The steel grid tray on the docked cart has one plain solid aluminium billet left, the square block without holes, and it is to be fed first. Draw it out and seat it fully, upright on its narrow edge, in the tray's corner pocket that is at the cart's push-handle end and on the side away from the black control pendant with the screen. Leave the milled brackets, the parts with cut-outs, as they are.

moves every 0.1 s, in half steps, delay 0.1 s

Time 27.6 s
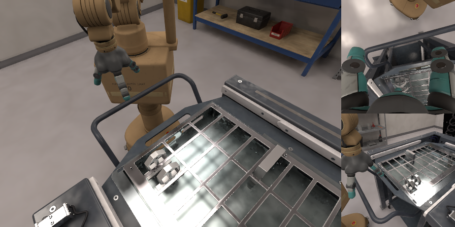C549 R451590369500600500600500490133t500420620i570540620m430540620e445480456

hold
R512500493500502500500t500504500i497498500m503498500
R535500481500508500500t500507500i494496500m506496500
R562500467500512500500t500510500i491495500m509495500
R585500454498516499500t500511499i491495499m509495499
R595500449499518498500t500511499i491495499m509495499
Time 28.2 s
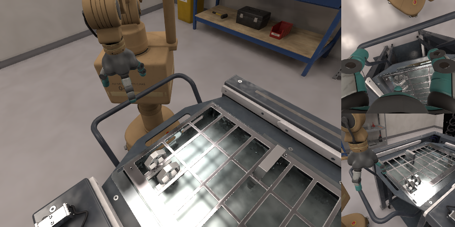C549 R460590364500600500599500484123t500428620i562536620m438536620e447481453

R600502446499520498500t500511499i491495499m509495499
R600502446499520498500t500511500i491495500m509495500
R602504447499520498500t500511500i490494500m510494500
R600504446499520498500t500511500i490494500m510494500
R600504446499520498500t500505500i495497500m505497500
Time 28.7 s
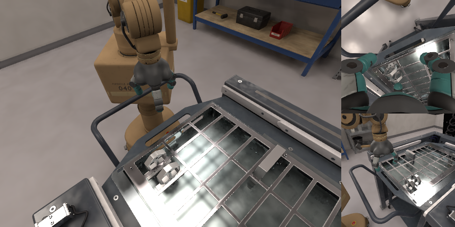C549 R485591350500600499594499467092t500445619i549528620m451528620e454484439

R600506446499518498500t500514498i483490497m517490497
R600508446499518498500t500502500i499499500m501499500
R600510446499518498500t500503500i496498500m504498500
R600510445499518498500t500497501i504502501m496502501
R600512446497520497500
